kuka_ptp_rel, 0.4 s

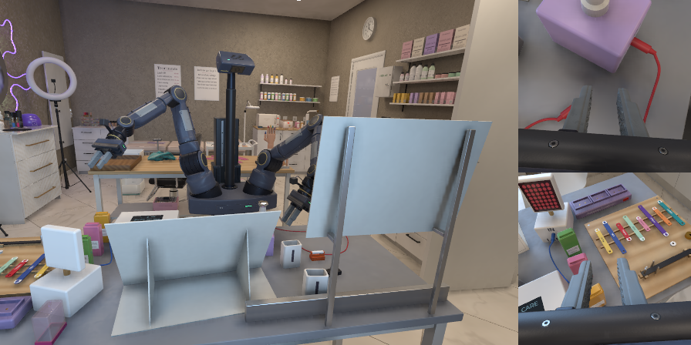R joints 21 -16 -32 114 32 18 116, 330 -573 290, 73 -39 -56, -47 -88 0, 27. L joints 23 42 27 93 -3 45 96, 521 128 88, 8 -57 -82, -99 -13 0, 27. Torso joints 479. Base. Camera 1492 -287 545, -93 28 -25, 28 96 4

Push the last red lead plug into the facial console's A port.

R: PTP_REL {A1 -0.04, A2 -0.07, A3 -0.09, A4 0.04, A5 0.06, A6 0.02, A7 -0.11}
L: PTP_REL {A1 -5.34, A2 10.18, A3 0.47, A4 -21.19, A5 -11.42, A6 23.34, A7 -15.06}
